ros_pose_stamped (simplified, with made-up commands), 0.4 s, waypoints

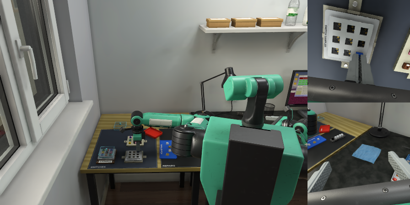R 516 -90 245, 51 80 -31, 86 -48 17, 110. L 336 586 46, -1 0 -100, 94 35 -1, 3. Base. Camera -805 72 924, 86 31 -42, 33 -94 -1
right_pose: {position: {x: 0.5157, y: -0.0898, z: 0.2452}, orientation: {x: -0.672, y: -0.452, z: -0.538, w: 0.234}}
right_gripper: {position: 0.1100}
left_pose: {position: {x: 0.3362, y: 0.5858, z: 0.0458}, orientation: {x: -0.569, y: -0.822, z: 0.002, w: 0.005}}
left_gripper: {position: 0.0026}
base: {forward: 0.0000, left: 0.0000, turn_left: 0.000}

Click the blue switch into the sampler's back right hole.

right_pose: {position: {x: 0.5155, y: -0.0899, z: 0.2453}, orientation: {x: -0.672, y: -0.452, z: -0.539, w: 0.234}}
left_pose: {position: {x: 0.3360, y: 0.5852, z: 0.0396}, orientation: {x: -0.570, y: -0.822, z: 0.002, w: 0.004}}
left_gripper: {position: 0.0041}
base: {forward: 0.0001, left: 0.0001, turn_left: 0.000}
